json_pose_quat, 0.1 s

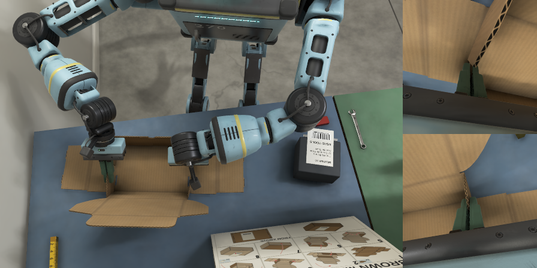R 574 -293 69, 63 8 -77, 12 -99 -1, 3. L 486 -69 29, -16 -2 -99, 14 -99 0, 3. Base. Camera 836 38 1098, -38 -7 -92, -13 99 -3
{"right": {"position": [0.574, -0.293, 0.069], "rotation": [0.023, -0.939, -0.054, -0.339], "gripper": 0.003}, "left": {"position": [0.486, -0.069, 0.029], "rotation": [0.006, 0.994, 0.069, -0.079], "gripper": 0.003}, "base": [0.000, 0.000, 0.000]}

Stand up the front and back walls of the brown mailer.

{"right": {"position": [0.557, -0.293, 0.046], "rotation": [0.024, -0.946, -0.064, -0.317], "gripper": 0.000}, "left": {"position": [0.486, -0.070, 0.021], "rotation": [0.006, 0.995, 0.072, -0.068], "gripper": 0.000}}
